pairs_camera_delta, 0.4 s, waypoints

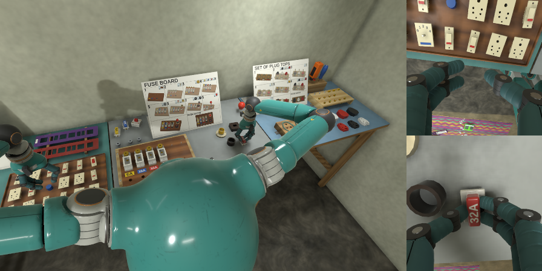R 219 16 1140, -5 69 72, 94 -21 27, 9, tips 0 -14 144, 12 12 146, -12 12 146. L -559 164 742, -6 69 73, 90 -27 34, 25, tips 0 22 145, 12 -21 146, -12 -21 146. Base. Camera 856, 6 -69 -72

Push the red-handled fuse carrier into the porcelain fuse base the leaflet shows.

R: position x=-25 y=-16 z=-29 rotation rx=+0.0 ry=-0.3 rz=-0.3 grip=-9 thumb thumb_x=+0 thumb_y=+30 thumb_z=-18 index index_x=+0 index_y=-24 index_z=-12 middle middle_x=+0 middle_y=-24 middle_z=-12 | L: position x=+0 y=+0 z=+0 grip=+1 thumb thumb_x=+0 thumb_y=+0 thumb_z=+0 index index_x=+0 index_y=+0 index_z=+0 middle middle_x=+0 middle_y=+0 middle_z=+0 | base forward=+0 left=+0 turn_left=+0.0
